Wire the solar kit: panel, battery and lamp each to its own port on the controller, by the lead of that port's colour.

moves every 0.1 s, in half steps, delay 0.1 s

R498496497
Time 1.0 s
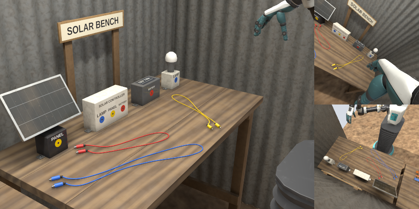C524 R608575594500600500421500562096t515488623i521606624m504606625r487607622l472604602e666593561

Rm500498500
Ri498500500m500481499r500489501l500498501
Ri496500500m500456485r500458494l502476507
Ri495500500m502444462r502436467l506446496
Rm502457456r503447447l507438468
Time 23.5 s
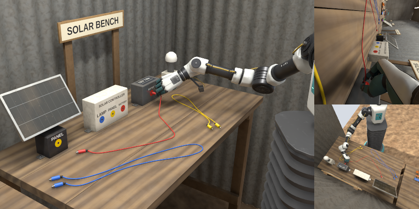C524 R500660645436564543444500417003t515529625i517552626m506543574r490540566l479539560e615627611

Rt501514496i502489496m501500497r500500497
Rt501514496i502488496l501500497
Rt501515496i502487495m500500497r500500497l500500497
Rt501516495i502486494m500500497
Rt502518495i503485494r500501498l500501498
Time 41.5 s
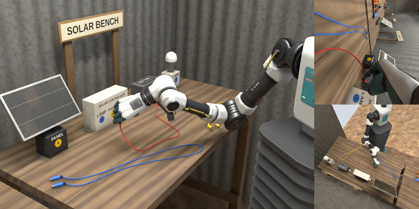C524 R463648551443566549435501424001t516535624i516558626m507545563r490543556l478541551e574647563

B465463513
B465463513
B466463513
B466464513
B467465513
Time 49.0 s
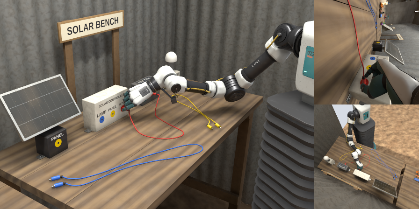C524 R466659602436566539449500414010t516529624i515565625m507544565r490541560l478541554e584642622

R506492498m500500502r500500502l500500502
R520476490499500498500m500500502
R535460484498496494500m500500502r500500502
R550456481499484488500m500500502l501500501
R560466484502468479500m500500502
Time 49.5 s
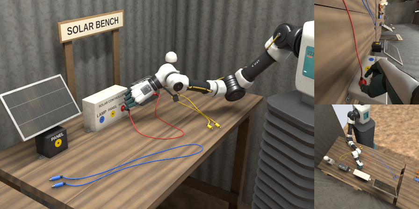C524 R469656601437568538449501414010t516529625i515565625m506543571r490541564l478539558e584641624

R563484489506450474500m500500502r500499501
R561496493507440473500m500500502
R561504493508434474500r500499501
R563504491508432477500
R569504490509428481500
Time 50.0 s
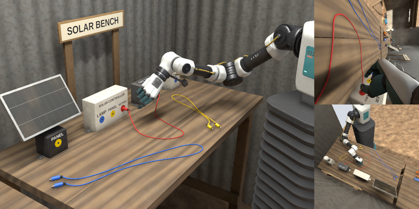C524 R483653597440578517487511402010t516529625i515565625m506543574r490540565l479539559e584629642

R572502490507428485500
R577502491503428488500
R582500490500428490500
R587498491497426492500
R590496491495426496500
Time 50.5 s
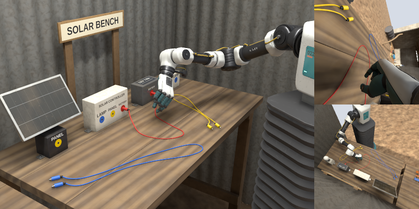C524 R501654594447584488544515411010t516529625i515565625m506543574r490540566l479539559e584616653

R592496495490428497500
R596494497486428498500
R598492498482430499500
R600490499479430498500
R600490502475432496500
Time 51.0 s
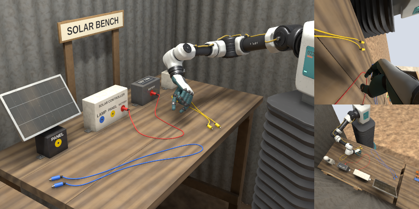C524 R523654591466582455586509450010t516529625i515565625m506543574r490540566l479539559e586603661

R597490504472434496500
R590492504472438496500
R576496502474446494500
R556504499481460494500
R536510496488476497500
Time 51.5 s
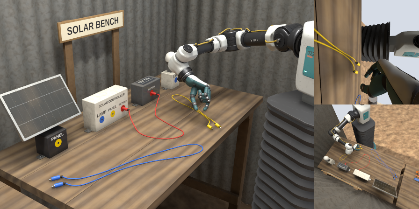C524 R546652591498570429600501499010t516529625i515565625m506543574r490540566l479539559e587598663

R522508496493488497500
hold
hold
hold
hold
hold
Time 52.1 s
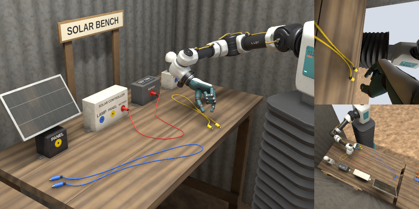C524 R552654591508566425599500510010t516529625i515565625m506543574r490540566l479539559e588603662

R499498498
R499500498
hold
hold
hold
R505510489
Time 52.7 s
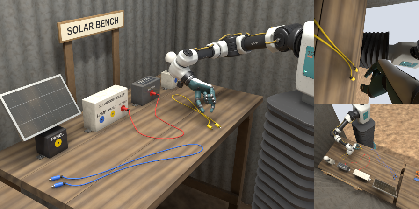C524 R551654591508566425599499510010t516529625i515565625m506543574r490540566l479539559e588604662

R507524483501500502500
R510540476
R510548476
R510552476
R509546481
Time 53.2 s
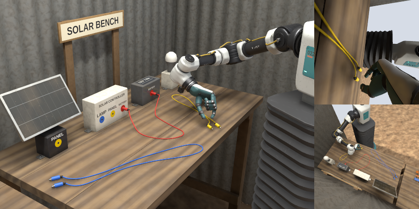C524 R553661587508566425599500510010t516529625i515565625m506543574r490540566l479539559e590614658

R505534486
R504522492
R502510496
hold
hold
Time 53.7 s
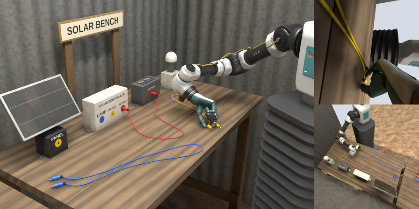C524 R554669584508566425599500510010t514529625i515565625m506543574r490540566l479539559e593623654

Rt501506500i501496500
hold
Rt501506500i501495500
R500498497t501506500i501494500
R500498497t501506500i501494500
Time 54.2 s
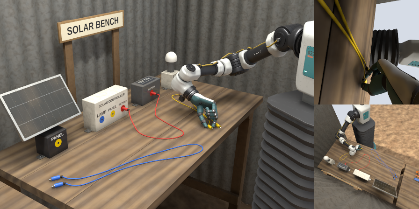C524 R554669584508566425599500510004t514534625i515563626m506543574r490540566l479539559e593623654

Rt501506500i501493500
Rt501504498i501494498
Rt501510496i502487496m500500498r500500498l500500499
Rt502516493i503481492m500500497r500500497l500500497
R500498497t502517493i504481492l501500497
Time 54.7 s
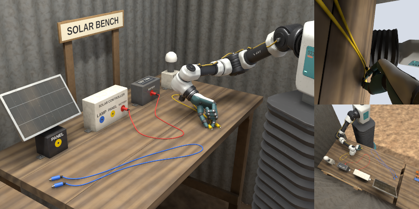C524 R554669584508566425599500510000t515537624i515561626m506543573r490540565l479539559e593623654

Ri503480493m500500497r500500497
Rt501517494i503481493m500500497r500500497l501501498
Rt501516494m500500497l500500498
Rt501515495i503483494m500500497r500500497l500500498
Rt501516494i503481493m500500497r500501497l500500498
Rm500500497l500501498
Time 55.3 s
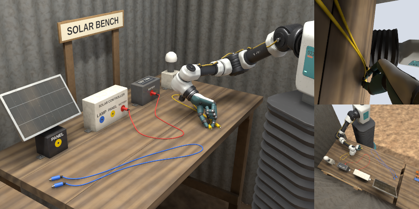C524 R554669584508566425599500510000t515538624i515560626m506543569r490540560l479540555e593623654

R498484497m500500497r500501498l500501498
R490458497m500500497r500501498l500501498
R474436494504512502500t500512496i502486495
R453432490511532505500t500507498i502491497m500501498r500501499l500501499
R435440488516552505500t500509497i502489496r500501499
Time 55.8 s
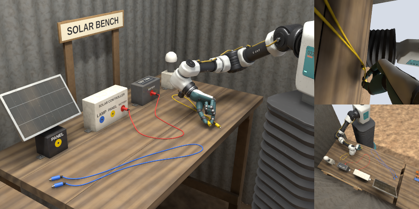C524 R551663584506567426600500508000t515538624i515560626m507544564r490541557l478541552e590619656

R423452486519562506500t500511497i502487496m500501499r500502499
R419462487517568507500t500513496i502485495
R415470485515572507500t501515495i503484495
R416476487512572506500t501517494i503482494
R416482487510572507500t501518493i503482493
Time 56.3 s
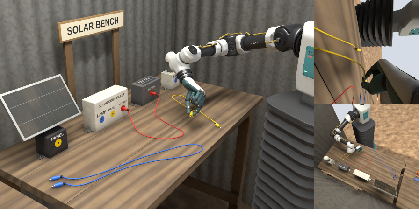C524 R532653582470576442592507461000t515537624i516560626m507545563r490543556l478542551e587602662

R416484487509572509500
R416486487506574508500
R418488485503574508500
R419488484500572510500
R422490485498570511500
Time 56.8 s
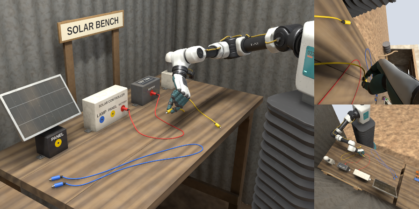C524 R513649581443577472559514420000t515538624i516560626m507545563r490543556l478542551e587608660

R421490486497572510500
R421492486495572511500
R421494486494572512500
R421496486491572514500
R421496486489574515500
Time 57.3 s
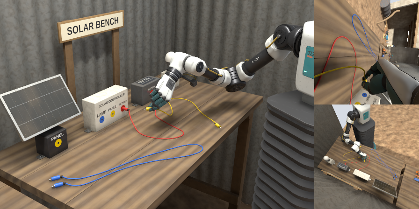C524 R491647580431572510499513401000t515538624i516560626m507545563r490543556l478542551e587638633

R422498488489570515500
R429500490489562515500
R436502497492546513500
R446506504497526510500
R461506508501512504500
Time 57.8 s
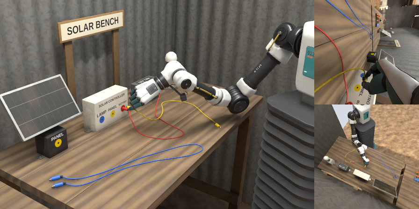C524 R475647579436567537452502412000t515538624i516560626m507545563r490543556l478542551e583647601

hold
R498498501t501511496i503486495
Rt500507498i501491497
hold
Ri501491497
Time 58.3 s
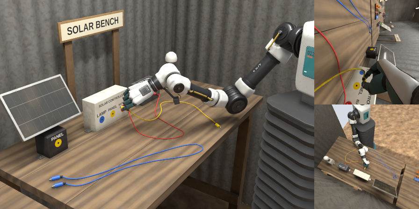C524 R468648580437566542445500417000t515537624i516560626m507545563r490543556l478542551e580645599

R502498499m500500501r499500501
R498506501500502500500t501511497i502489497
R492522506499508498500t501512496
R484538512498512497500i502489496m500500499r500500499
R474546519498514497500i502488496
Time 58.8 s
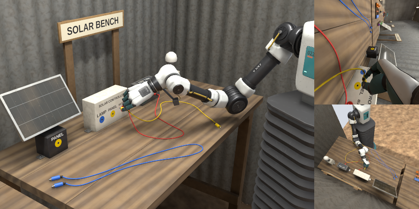C524 R467650581438566543443500418000t515537625i516560626m507545564r489543557l478542551e580645598

R471538521499510498500
R472522520
R481508514
hold
hold
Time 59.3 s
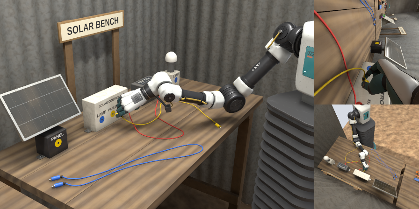C524 R461659585442567546438500422000t515537624i516560626m507545562r490543556l478542551e577643598

hold
hold
hold
R504496499
R504494499
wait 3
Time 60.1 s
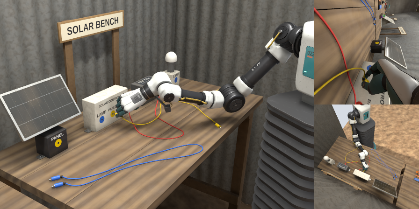C524 R461659586442567546438500422000t515537624i516560626m507545562r490543556l478542551e577643598

Rt502513496i502485495
R501496502t502514495
Ri502484494
R500496503
R497496502
R494494505
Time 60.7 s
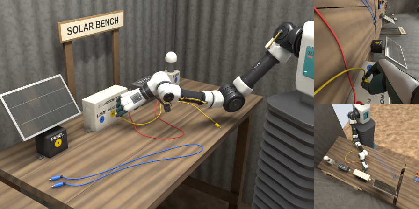C524 R460659586442567546438500422000t515537624i516559626m507545562r490543556l478542551e577643598

R495494506500498500500
R495496506500496500500
R494496509501494502500t501517494i503484494
R493496510501494502500t501520493i503481493
R494498512500494500500t501523491i504478491
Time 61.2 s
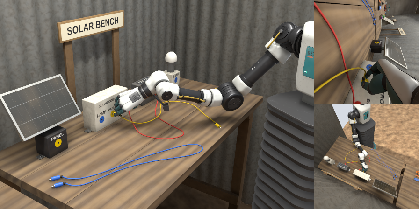C524 R459658587441567545440500420000t516537624i516559625m507545562r490543556l478542551e576642599

R494498512500494500500t501525489i504475489
Rt501527488i505472487
Rt502530486i506470485
R496498508t501529486i504469484
hold
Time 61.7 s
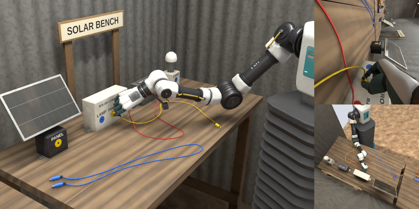C524 R458658588439568542443499418000t517538624i517559626m507545562r490543556l478542551e575641601

hold
hold
R497496507503504500500
R493498507503508500500
R491498509503510500500
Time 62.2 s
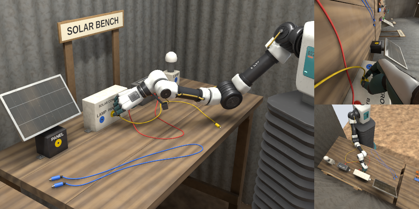C524 R457659588440568543442500419000t517538624i516559626m507545562r490543556l478542551e575641601

R491498511501508502500
hold
hold
R497498510503502500500t499529486
R499498506
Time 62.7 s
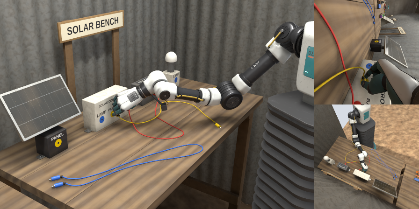C524 R457659588441568545439499421000t518538624i516559625m507545562r490543556l478542551e574641599

R502498503
R504496502
R504496502
hold
hold
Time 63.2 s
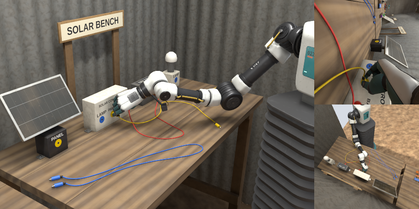C524 R457659588442567545439500421000t516538624i516559625m507545562r490543556l478542551e575641599

R504494499500500500500
hold
hold
hold
hold
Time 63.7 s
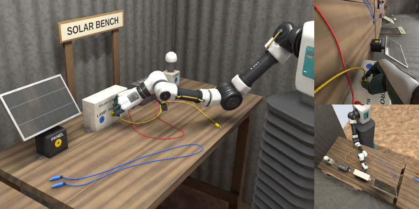C524 R457659588442568545439500421000t516538624i516559625m507545562r490543556l478542551e575641599

hold
hold
hold
R503496498t500521491i504477490
Rt500506498i501493498
Rt500499500i499501500
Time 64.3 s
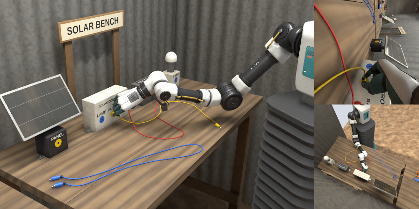C524 R457659588442567545439500421000t516538624i516559626m507545562r490543556l478542551e575641599

Rt500497500i498503500
Rt500494500i499505500m500500501r500500501
Rt500492499i500506499m500500502r500499502l500500503
Rt500493500i500503500m500499507r500498506l501498505
Rt500497500m500499505r500499504l500499503
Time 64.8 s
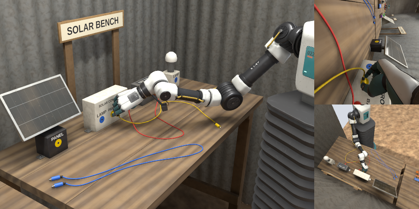C524 R457659587442567545438500421009t516531624i515565625m507545564r490542557l478542552e575641599

Ri500499500m499499507r500498506l501498505
Rm499500505r500499505
R506492498m500500505
R521474495m500500502l500500502
R539458496502498499500t499500500m500500502r500500501
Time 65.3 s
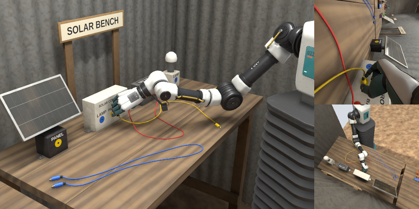C524 R457659587442567545439500421010t516529624i515565625m506543572r490540565l479539558e575641599

R563452511503486498500
R574462528505470494500
R576476544509454491500l501500500
R570486546509444489500
R566494543509438489500
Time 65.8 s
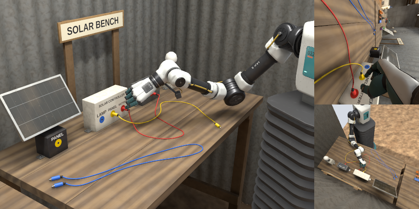C524 R472650592436568535456505410010t515529624i515565625m506543574r490540566l478539559e582643615

R563498533509436489500
R566500523507436490500
R567500513506436491500
R566500509504438492500
R565500505503438493500
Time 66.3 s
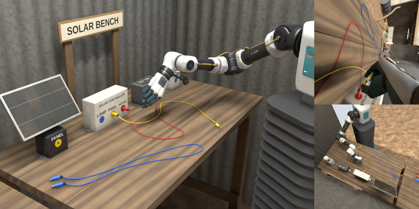C524 R487651597431572505507514401010t515529624i515565625m506543574r490540566l479539559e587622651

R570502498501436494500
R577500494501432494500
R583500489499432496500
R589500487498428494500
R594500484495428494500
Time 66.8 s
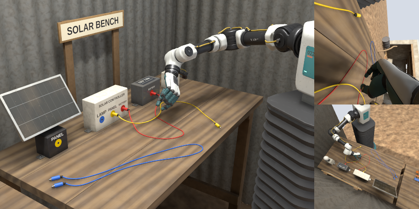C524 R505653595440574471557514419010t515529624i515565625m506543574r490540566l479539559e587596664

R600500482494428495500
R605498481491428494500
R610498482489428495500
R613498482487428492500
R613498485487432492500
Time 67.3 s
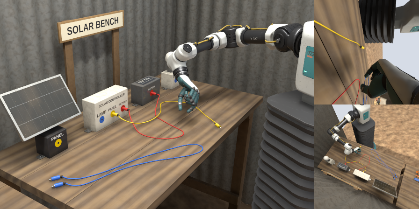C524 R531653589470573439593508464010t515529624i515565625m506543574r490540566l479539559e586593664

R602498488484436492500
R587498491485446493500
R567500491488460494500
R547502493492474496500
R524502495496486498500
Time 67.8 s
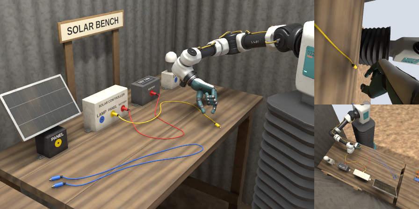C524 R553653586504566425600501506010t515529624i515565625m506543574r490540566l479539559e588601663

R510500497499494498500
hold
hold
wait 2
R499498498
hold
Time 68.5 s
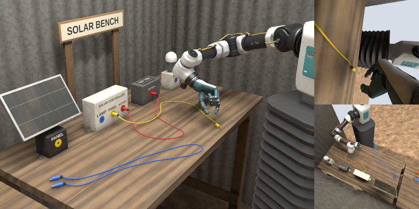C524 R555654586508565425599500511010t515529624i515565625m506543574r490540566l479539559e588603662

hold
hold
B499499500
R502498499 B494496500
B485491500
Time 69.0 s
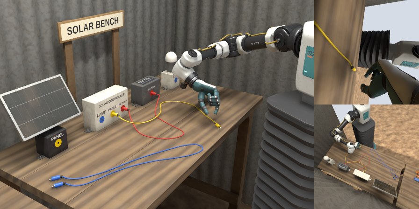C524 R555654586508566425599500511010t515529624i515565625m506543574r490540566l479539559e588604662

B479487500
B479487500
B486491499
hold
hold
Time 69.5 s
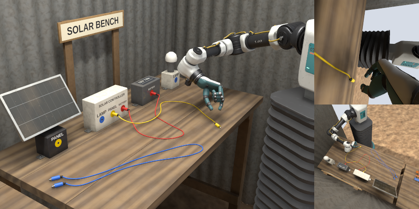C524 R561654597507565424599501510010t515529624i515565625m506543574r490540566l479539559e594604671

hold
hold
hold
hold
hold
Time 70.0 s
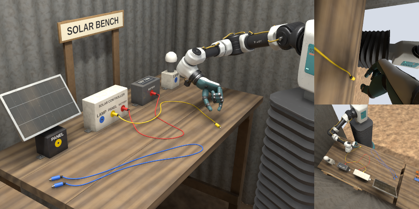C524 R560654594508566425599500510010t515529624i515565625m506543574r490540566l479539559e594604671

hold
hold
R503510488
R506526481
R510542476
